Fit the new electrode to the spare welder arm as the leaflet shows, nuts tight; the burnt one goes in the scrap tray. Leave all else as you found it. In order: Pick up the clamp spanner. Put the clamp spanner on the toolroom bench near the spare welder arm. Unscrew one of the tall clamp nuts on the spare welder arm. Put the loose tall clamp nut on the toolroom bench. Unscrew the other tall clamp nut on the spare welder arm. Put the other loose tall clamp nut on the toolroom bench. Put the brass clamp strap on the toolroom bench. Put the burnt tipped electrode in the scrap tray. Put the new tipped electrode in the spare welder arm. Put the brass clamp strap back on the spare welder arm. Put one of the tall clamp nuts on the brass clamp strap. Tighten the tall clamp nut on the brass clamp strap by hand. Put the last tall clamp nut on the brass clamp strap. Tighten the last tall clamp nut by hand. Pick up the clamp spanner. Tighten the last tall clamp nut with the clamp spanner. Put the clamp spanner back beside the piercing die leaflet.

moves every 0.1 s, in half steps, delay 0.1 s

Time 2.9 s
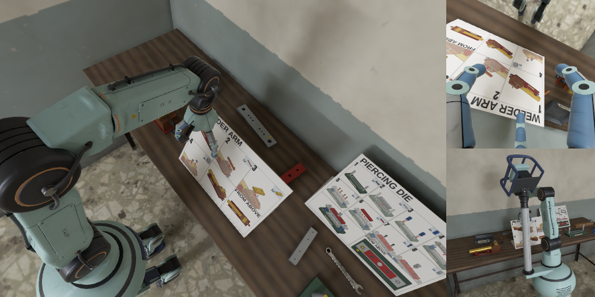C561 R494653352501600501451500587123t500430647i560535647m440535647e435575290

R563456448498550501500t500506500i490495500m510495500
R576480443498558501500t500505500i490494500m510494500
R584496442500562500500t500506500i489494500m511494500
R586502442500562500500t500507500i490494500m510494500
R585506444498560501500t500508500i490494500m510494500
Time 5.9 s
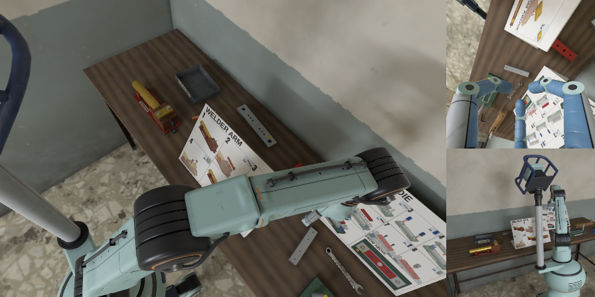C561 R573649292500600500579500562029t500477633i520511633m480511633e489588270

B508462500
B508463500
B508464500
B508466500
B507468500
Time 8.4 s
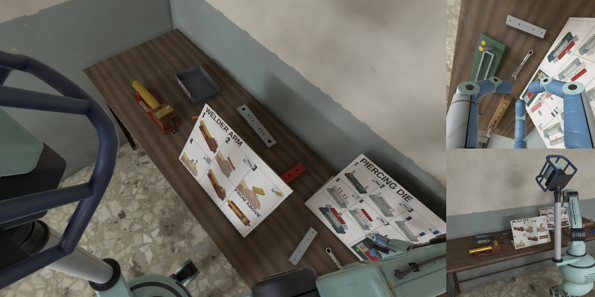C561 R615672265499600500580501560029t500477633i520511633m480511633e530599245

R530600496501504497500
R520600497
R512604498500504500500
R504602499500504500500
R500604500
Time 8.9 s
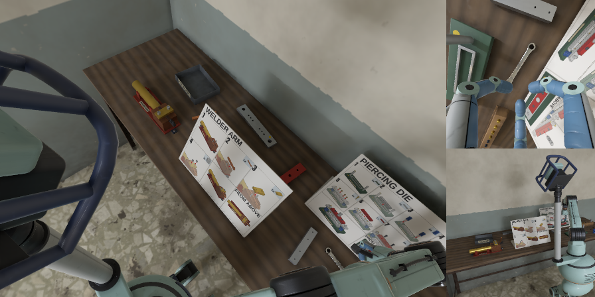C561 R622703264499600500583501556029t500477633i520511633m480511633e542612247

R500590500499502498500
R500572500
R500540500
R498514501502502499500
hold
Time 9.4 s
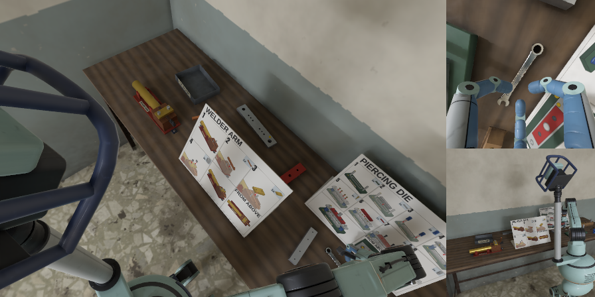C561 R622718264500600500583500555029t500477633i520511633m480511633e545618248

hold
hold
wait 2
R498520501501500497500
R497538503503500495500
R497544503
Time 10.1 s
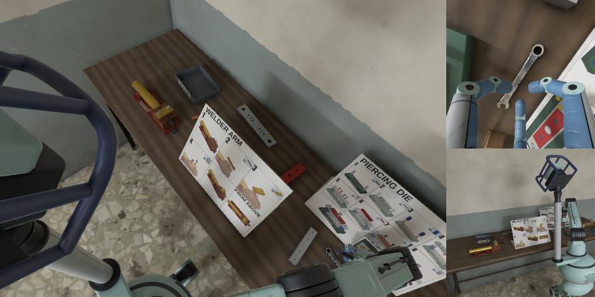C561 R621721264501600501584498555029t500477633i520511633m480511633e545618248

R498538501
R498524501
hold
hold
hold
R500502500
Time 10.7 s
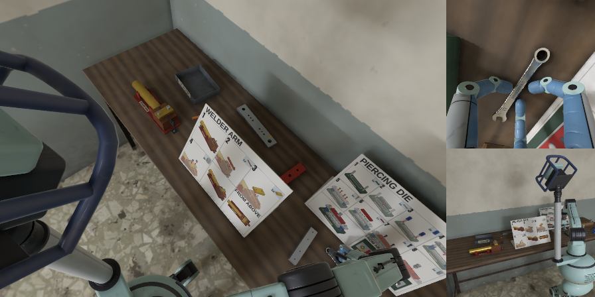C561 R621727265502600502584497555029t500477633i520511633m480511633e546620248

R500504500
R500506500
R500508500
R500508500
R500508500
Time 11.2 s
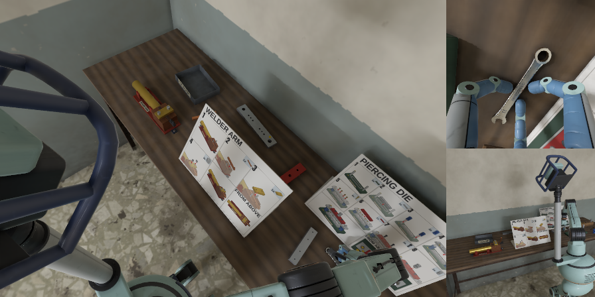C561 R621729265502600502584497555029t500477633i520511633m480511633e547621248

R500508500
R502510499
R500500500
hold
hold
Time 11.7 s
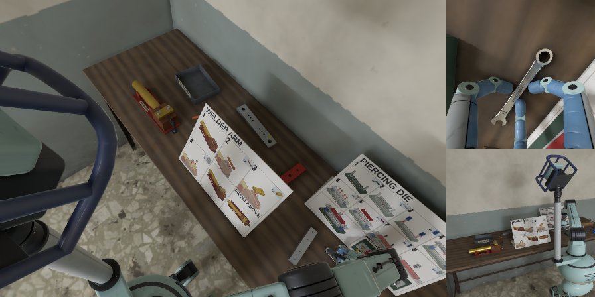C561 R621729265502600502584497555029t500477632i520511632m480511632e547621249

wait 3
Rt500505500i496498500m504498500
hold
Ri496498500m504498500
R503502501t500503500i496498500m504498500
Rt500503500i496498500m504497500
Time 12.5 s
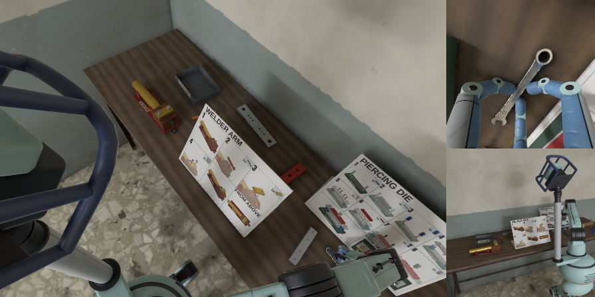C561 R621729265502600502584497555021t500482632i516509633m484509633e547621248

R500502500t500498500i496497500m504497500
Ri496497500m504497500
Ri496497500m505497500
Ri496497500m504497500
Ri496497500m504497500
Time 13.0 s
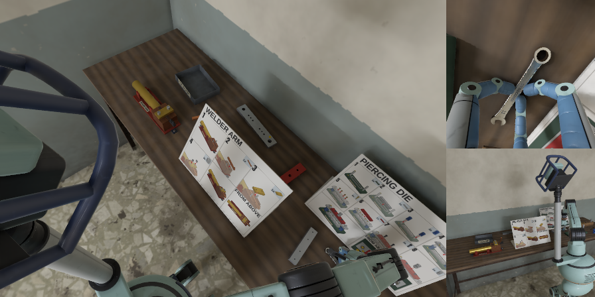C561 R621729265502600502584497555014t500480632i511507633m489507633e547621249

Ri495497500m504497500
Ri495497500m504497500
Ri495497499m505497499
Rt500503499i498498498m502498498
Rt500505498i496497496m504497496
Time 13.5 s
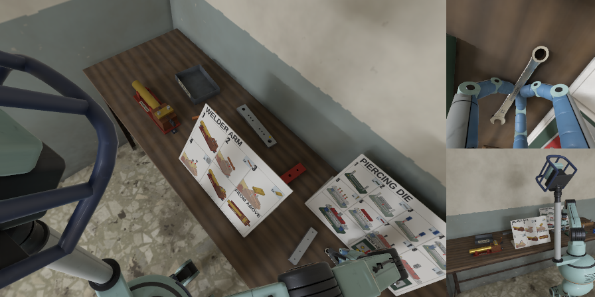C561 R621729265502600502584497555008t500480632i507504633m493505633e547621249

hold
Rt500506498i495497496m505496496
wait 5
R500480500
R498454501
R494432502498500501500
R487420506499500503500
R480410509499500503500
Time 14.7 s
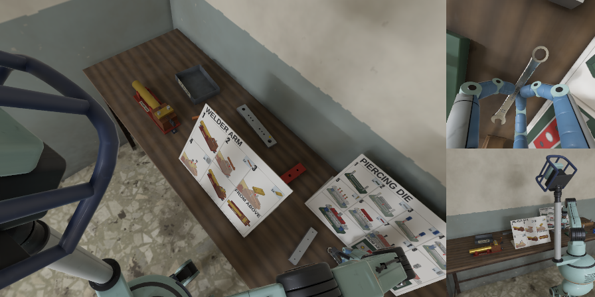C561 R620721265502600501584498555007t500481633i507504633m493505633e544617248

R474402511499500503500
R471400514499500503500
R471400514499500503500
R471400514499500503500
R470400512499500503500
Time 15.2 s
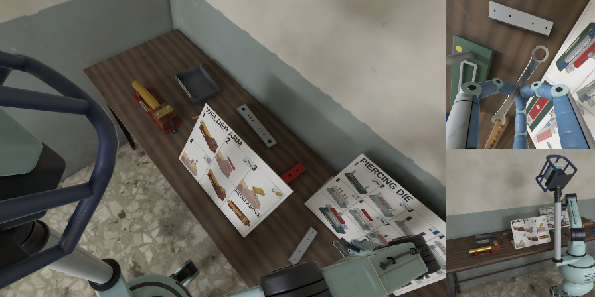C561 R613692268501600500584499555007t500481633i507504633m493505633e531600248

R468400513497500503500
R467400515
R463406521499498504500
R454412526
R445420531499498503500
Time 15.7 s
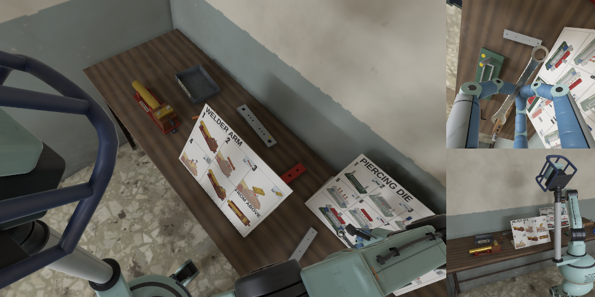C561 R603665273499600499583502555007t500481633i507504633m493505633e520591247

R435428539
R424444544499498503500
R419458548
R417470553501496502500
R417480553
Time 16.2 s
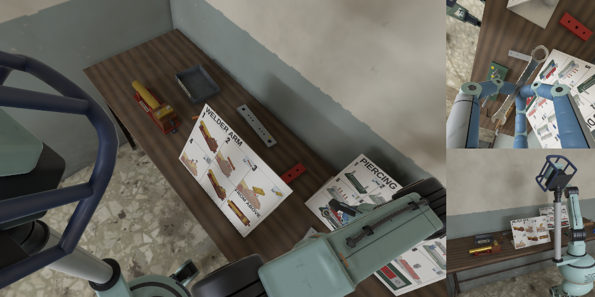C561 R583649284498600498582503557007t500481633i507504633m493505633e505582248

R429488545501496502500
R446494535
R472498518
hold
R500500500500500500500
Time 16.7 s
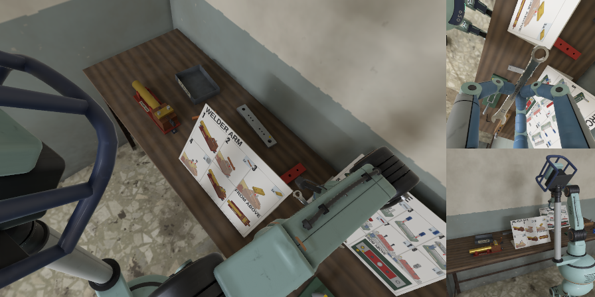C561 R569647293498600498581503559007t500481633i507504633m493505633e498579247

hold
hold
hold
B500501500
B500503500
B500505500
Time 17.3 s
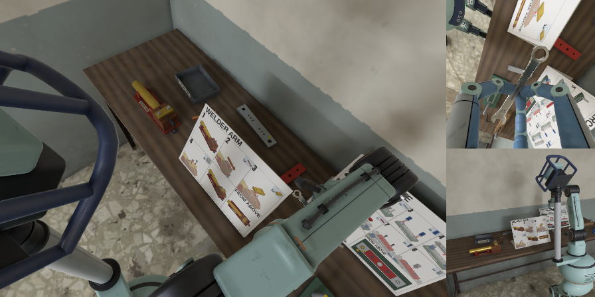C561 R569647293498600498581503559007t500481633i507504633m493505633e498579247

B499506500
B499508500
B499510500
B499513500
B499515500
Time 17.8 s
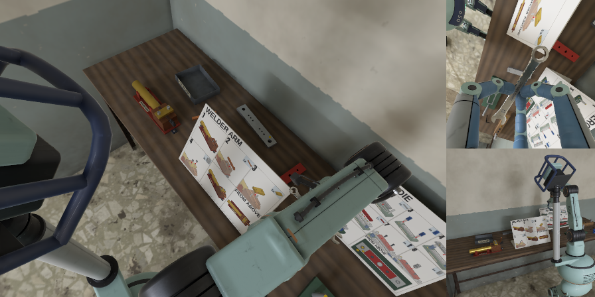C561 R567647296498600498581503559007t500481633i507504633m493505633e495579250

B498516500
B498517500
B498519500
B498521500
B498523500
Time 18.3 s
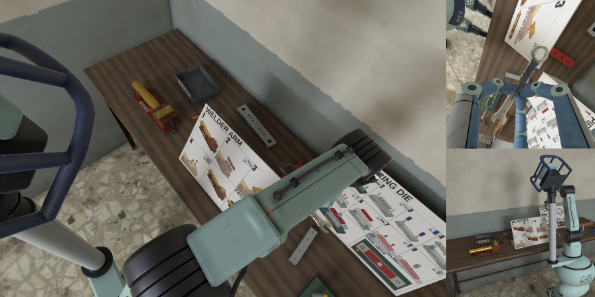C561 R560647303498600498581503559007t500481633i507504633m493505633e488579258

B498525500
B498526500
B498527500
B497528500
B497530500
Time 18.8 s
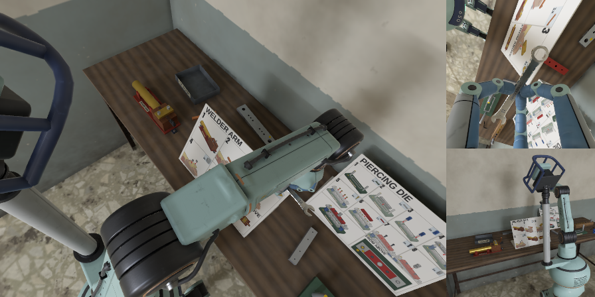C561 R552647313498600498581503559007t500481633i507504633m493505633e480579267

B497532500
B497533500
B497533500
B497535500
B497536500
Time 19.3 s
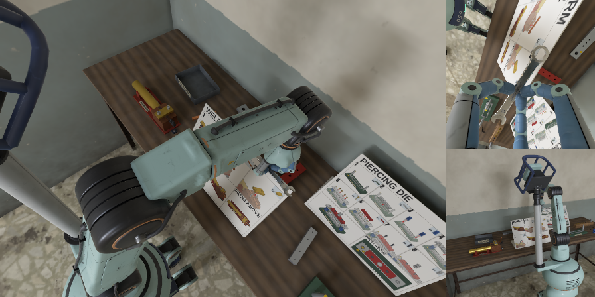C561 R541647326498600498581503559007t500481633i507504633m493505633e469579280

B497537500
B497538500
B496538500
B496539500
B496539500
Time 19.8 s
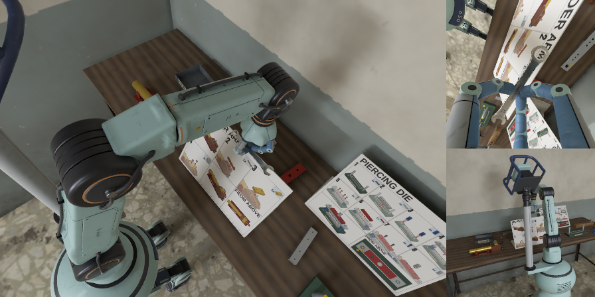C561 R527647341498600498581503559007t500481633i507504633m493505633e456579295

B497540500
B497540500
B496540500
B496541500
B496541500
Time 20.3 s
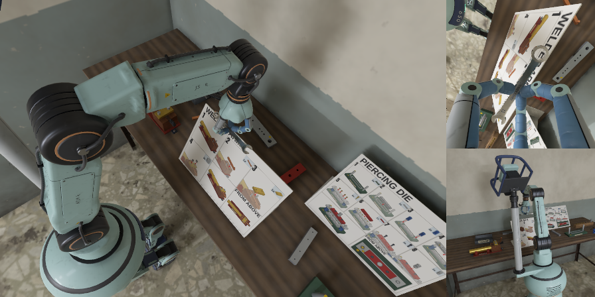C561 R512647359498600498581503559007t500481633i507504633m493505633e439579315

B496542500
B496541500
B496541500
B497541500
B497541500
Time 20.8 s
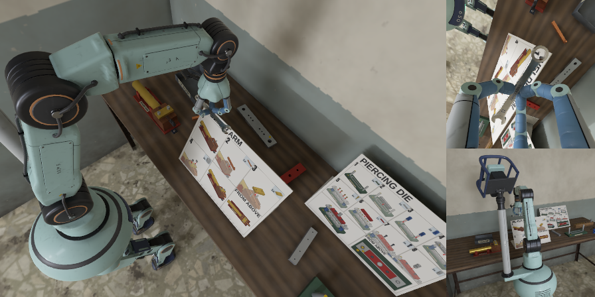C561 R497647376498600498581503559007t500481633i507504633m493505633e424579332

B496540500
B496539500
B496538500
B497538500
B497537500
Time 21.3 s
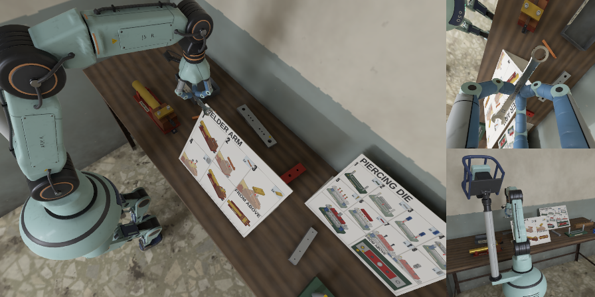C561 R484647391498600498581503559007t500481633i507504633m493505633e412579345

B497537500
B496536500
B497535500
B497534500
B497532500
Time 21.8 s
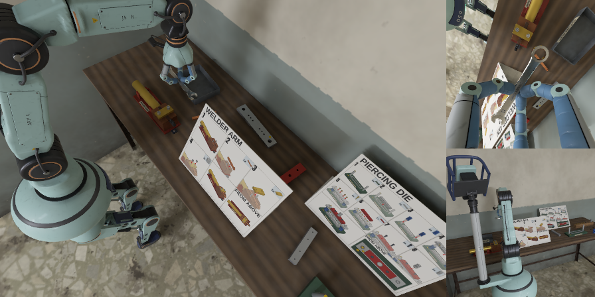C561 R469647407498600498581503559007t500481633i507504633m493505633e397579362

B497531500
B497530500
B497529500
B498527500
B498525500
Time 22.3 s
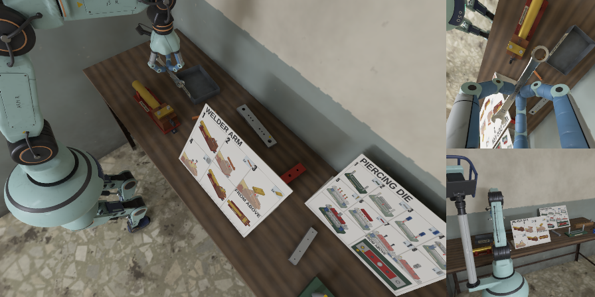C561 R460647418498600498581503559007t500481633i507504633m493505633e388579372

B498524500
B498522501
B498521501
B498519500
B498517499
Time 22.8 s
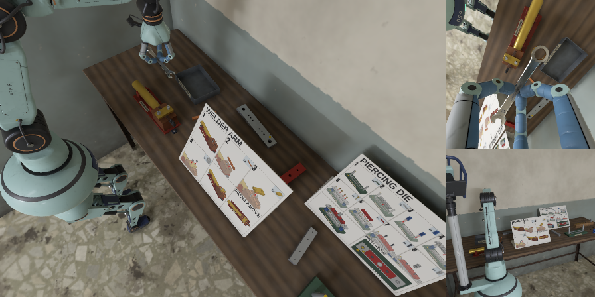C561 R451647429498600498581503559007t500481633i507504633m493505633e379579384

B499516500
B499514500
B499512500
B499510500
B499508500
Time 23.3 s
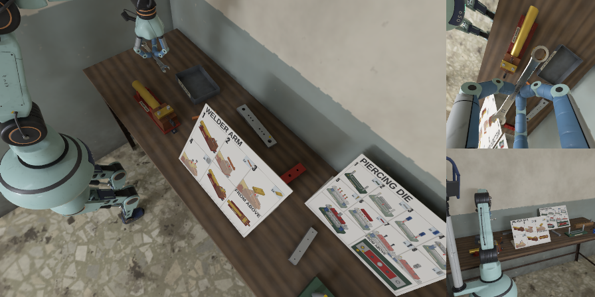C561 R446647435498600498581503559007t500481633i507504633m493505633e374579389

B499507500
B500505500
hold
hold
hold
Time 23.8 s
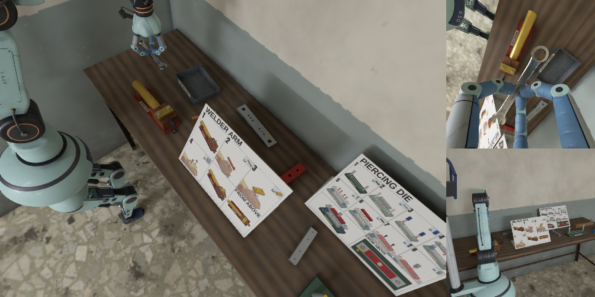C561 R444647437498600498581503559007t500481633i507504633m493505633e373579391

hold
hold
hold
hold
R504524507500510500500
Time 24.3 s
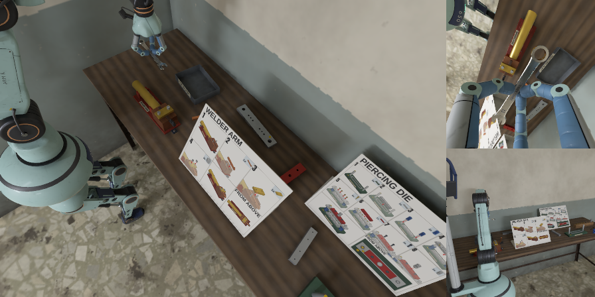C561 R444647437498600498581503559007t500481633i507504633m493505633e373579391

R509552514498522501500
R513574521499530503500
R515586527501534502500
R515592527500538500500
R515590525500538500500
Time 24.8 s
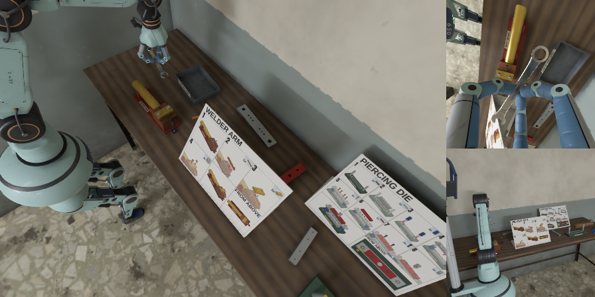C561 R447665442496600499592505538007t500481633i507504633m493505633e380584396

R515592527500538500500
R515592527500538500500
R515590527500538500500
R516590524501536502500
R513582515501530502500
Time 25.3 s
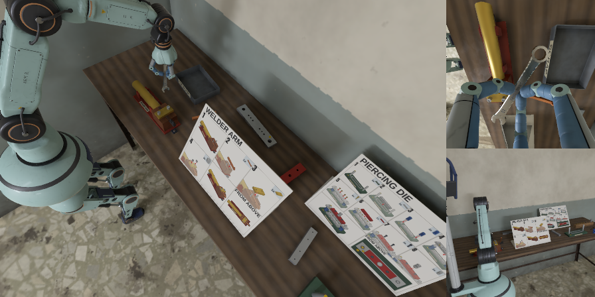C561 R451690449494600500600506502007t500481633i507504633m493505633e391593404

R512572504500522500500
R508554491
R503536484502504499500
R500516487
R501504496500500500500
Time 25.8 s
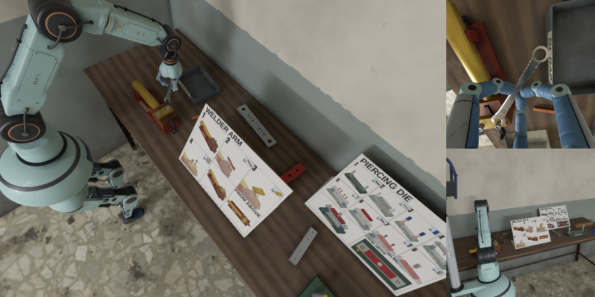C561 R453705448493600501599507489007t500481633i507504633m493505633e396598406

hold
hold
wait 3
R501500497
R502502493501498502500
R503502491
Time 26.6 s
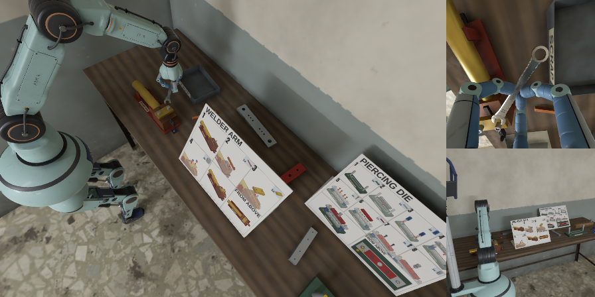C561 R454705448493600501599507489007t500481633i507504633m493505633e396598406

R503502491501498502500
R503502491
R503502491
R502500493499500503500
R501500496
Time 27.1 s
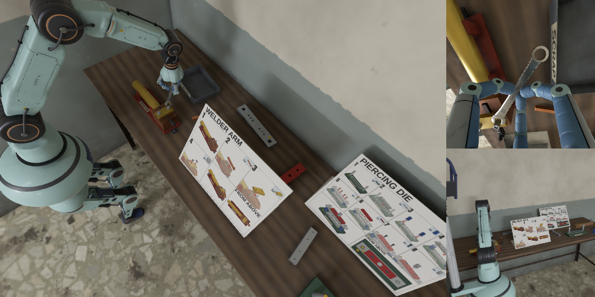C561 R454706445492600501599508490007t500481633i507504633m493505633e397598405

R503500495
R503500495501500502500
R500498494
R500500494
R500500494
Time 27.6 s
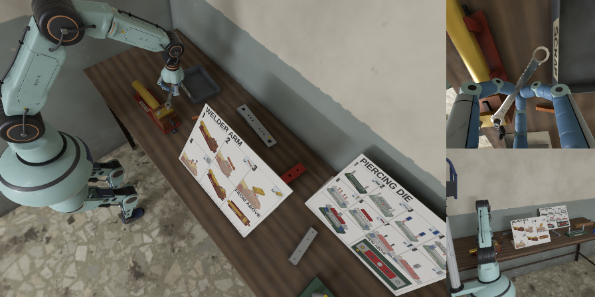C561 R455706444490600501599510490007t500481633i506504633m493505633e397598405

R501500491
R501498491
R499498492
R500500494
hold
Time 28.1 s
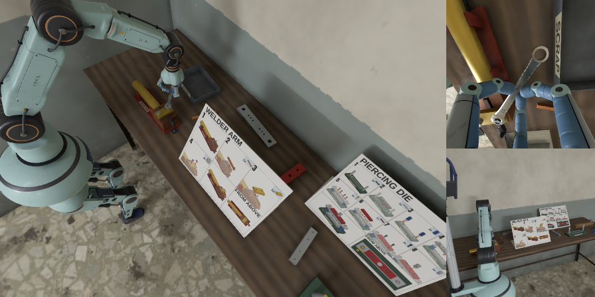C561 R455706442490600501599510490007t500481633i507504633m493505633e397598404

R500500500
hold
hold
R492500501500488500500
R484500501500478500500
R480498503500474500500
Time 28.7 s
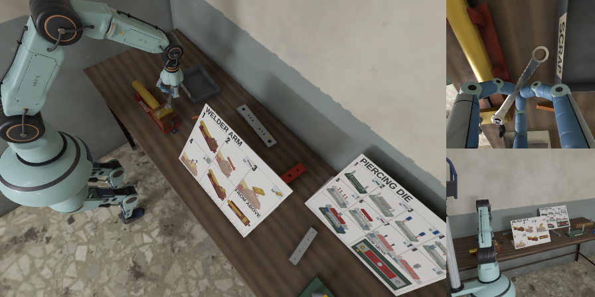C561 R454706442490600500599510496007t500481633i506504633m493505633e397597404

R475498500500474500500t500505497i495496496m506495496
R472500499500472500500i494494496
R474500498499474503500t500504498i494493495m507493495
R480500498499484503500t500505497i493492494m508493494
Rm508492493
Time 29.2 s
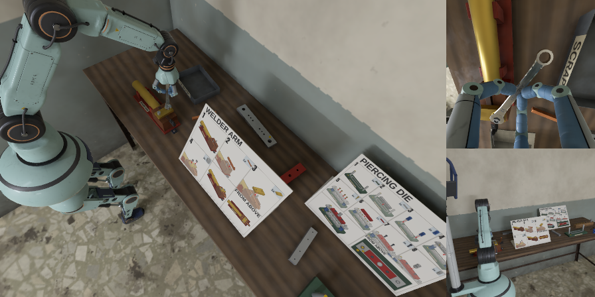C561 R449706441490600498597510520008t500483633i506507633m493507634e394595404

R494500500500500500500
R496500499
R493500498500498500500m508493494
R484500497500486500500
R475500494500472500500m507493494
R470500491500464500500t500504498i494493495
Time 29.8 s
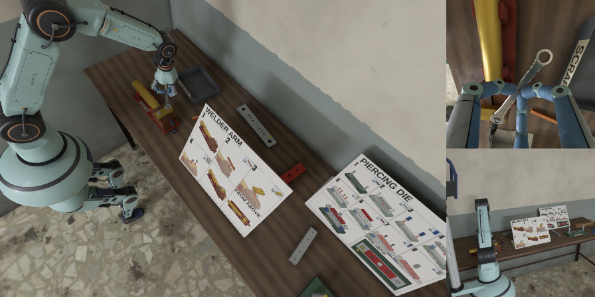C561 R447706441491600497596509527007t500483633i506507633m493507634e392594404

R469500489501462502500m507493495
R471500489501464502500
R477500489500468500500m506494495
R487500494500480500500
R495498497
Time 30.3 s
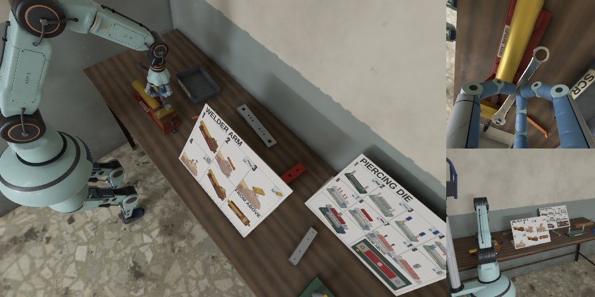C561 R441706439492600495583510554007t500482633i506505634m494505634e389591403

hold
hold
R490500508501502497500
R480498515
R480482517503500497500
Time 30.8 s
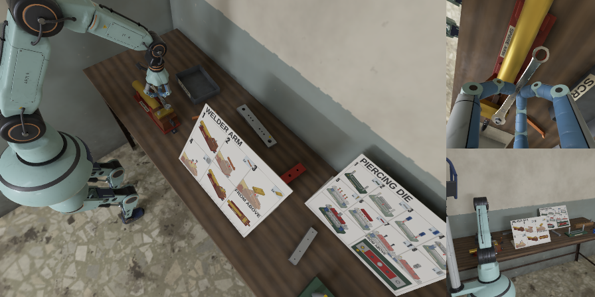C561 R439706439493600495582509556007t500482633i506505634m494505634e387590402

R489466523503504495500
R503468547503516495500
R517482577503530495500
R525500595503540497500
R525518595503542495500
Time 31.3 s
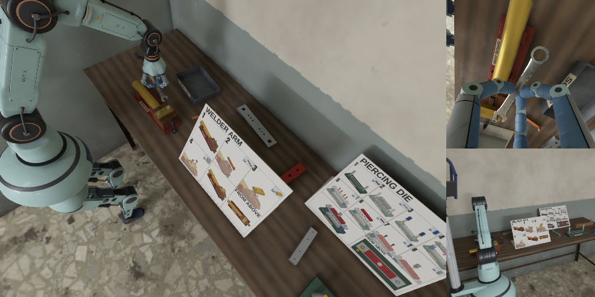C561 R439700450496600497588505547006t500482634i506504633m494505633e385590405

R518552568503534495500
R510584537503524495500
R505596515503518495500
R501590504501512497500
R500570500
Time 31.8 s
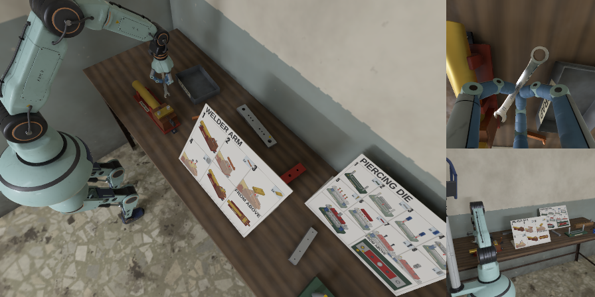C561 R443718466499600500598501519006t500482634i506504633m494504633e394604418

R499552498
R499534498
R499524498
hold
hold
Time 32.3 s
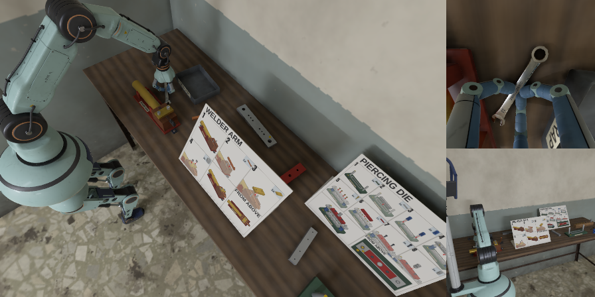C561 R443728465500600500598500518006t500482634i506504633m494505633e397608420

hold
R500500500
hold
hold
hold
